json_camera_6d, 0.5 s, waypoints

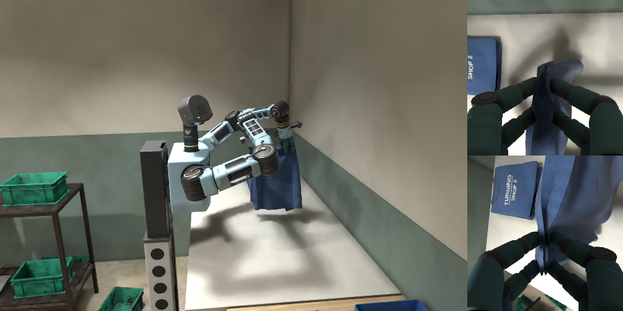R 107 -21 1677, 22 61 76, 26 72 -65, 4, tips 19 -10 131, 19 10 130, -19 8 130, -19 -11 132. L 272 -30 1690, 26 83 49, 16 46 -87, 4, tips 18 10 128, 19 -10 129, -19 -12 129, -19 9 128. Base. Camera 801, -2 -96 -27
{"right": {"position": [0.107, -0.021, 1.677], "rotation": [0.940, -0.340, -0.003, 0.257, 0.717, -0.648], "gripper": 0.004, "thumb": [0.019, -0.010, 0.131], "index": [0.019, 0.010, 0.130], "middle": [-0.019, 0.008, 0.130], "ring": [-0.019, -0.011, 0.132]}, "left": {"position": [0.272, -0.030, 1.690], "rotation": [0.951, -0.308, 0.010, 0.159, 0.461, -0.873], "gripper": 0.004, "thumb": [0.018, 0.010, 0.128], "index": [0.019, -0.010, 0.129], "middle": [-0.019, -0.012, 0.129], "ring": [-0.019, 0.009, 0.128]}, "base": [0.000, 0.000, 0.000]}

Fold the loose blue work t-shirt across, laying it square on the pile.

{"right": {"position": [0.127, -0.076, 1.715], "rotation": [0.926, -0.378, -0.018, 0.306, 0.774, -0.554], "gripper": 0.000, "thumb": [0.019, 0.017, 0.114], "index": [0.019, -0.026, 0.105], "middle": [-0.019, -0.028, 0.103], "ring": [-0.019, 0.029, 0.102]}, "left": {"position": [0.292, -0.084, 1.728], "rotation": [0.935, -0.355, -0.007, 0.172, 0.470, -0.866], "gripper": 0.000, "thumb": [0.018, -0.009, 0.118], "index": [0.019, 0.021, 0.108], "middle": [-0.019, 0.021, 0.108], "ring": [-0.019, -0.020, 0.109]}, "base": [0.000, 0.000, 0.000]}
